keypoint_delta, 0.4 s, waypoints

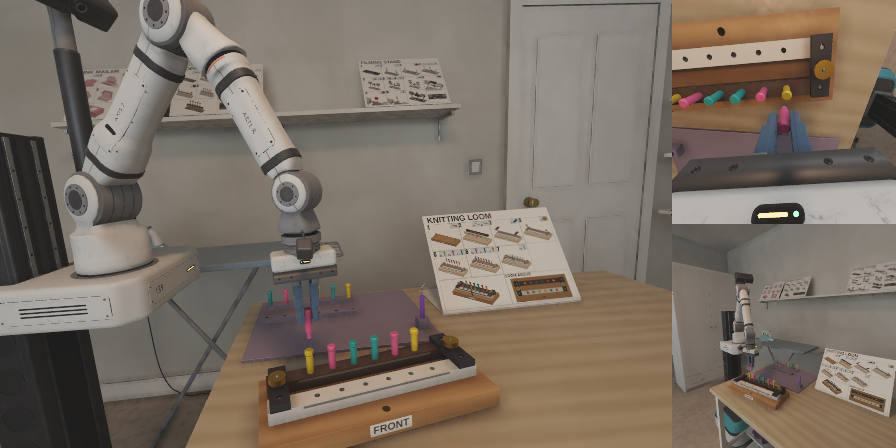R -67 245 526, 0 100 1, -97 0 -25, 14. Base. Camera 406, -1 15 99, 100 6 0

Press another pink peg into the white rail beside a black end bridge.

R513533426487500495514500502 B500500500
